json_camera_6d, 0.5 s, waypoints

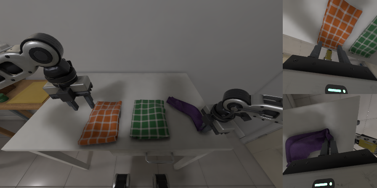R 301 167 451, 0 70 71, 8 71 -70, 6. L -223 46 365, 0 71 71, 99 -11 11, 49. Base. Head 0 45. Camera 593, 0 -71 -70
{"right": {"position": [0.301, 0.167, 0.451], "rotation": [0.996, -0.059, 0.060, 0.084, 0.711, -0.698], "gripper": 0.006}, "left": {"position": [-0.223, 0.046, 0.365], "rotation": [-0.162, -0.697, 0.698, 0.987, -0.115, 0.114], "gripper": 0.049}, "base": [0.000, 0.000, 0.000], "head": [0.001, 0.783]}

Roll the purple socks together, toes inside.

{"right": {"position": [0.301, 0.149, 0.449], "rotation": [0.996, -0.060, 0.059, 0.084, 0.641, -0.763], "gripper": 0.005}, "left": {"position": [-0.223, 0.046, 0.366], "rotation": [-0.165, -0.694, 0.701, 0.986, -0.116, 0.118], "gripper": 0.049}, "base": [0.000, 0.000, 0.000], "head": [0.002, 0.781]}
